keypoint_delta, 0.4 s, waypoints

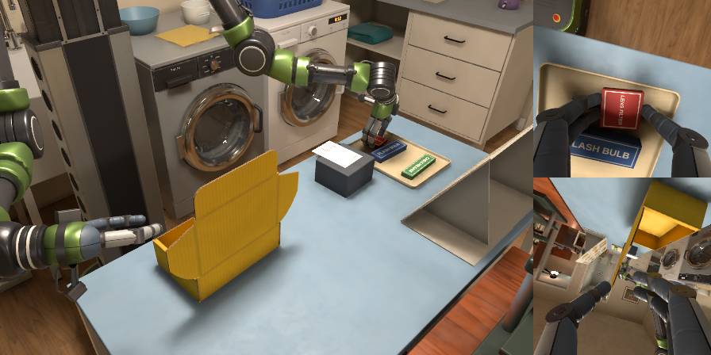R -199 483 520, 69 36 63, -73 41 56, 30, tips 0 -24 146, 12 23 147, -12 23 147. L 330 715 1174, -8 99 7, 66 0 75, 52, tips 0 34 145, 12 -35 147, -12 -35 146. Base. Camera 737, 0 59 80, 100 1 0

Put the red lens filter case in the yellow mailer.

R500500500503498498497502503t500500500i500500500m500500500 L499490500490500488510500511t500490498i500508499m500507499 B500500500
